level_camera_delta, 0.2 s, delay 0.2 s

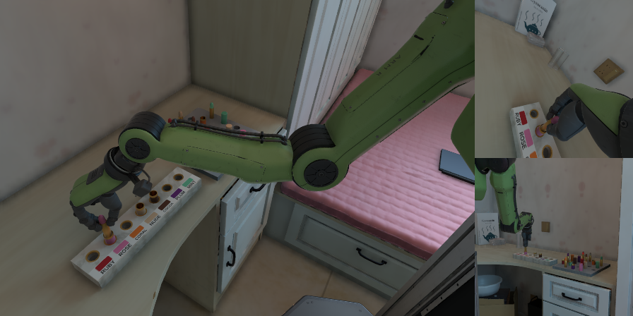R -233 505 355, 0 100 0, -99 0 -16, 7, tips 15 35 124, 24 56 126, 6 58 125, -10 42 56. Camera 601, 4 67 74, 100 -6 0

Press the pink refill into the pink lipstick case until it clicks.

R500502500500500500493t502510497i499494498m500496498r500500500
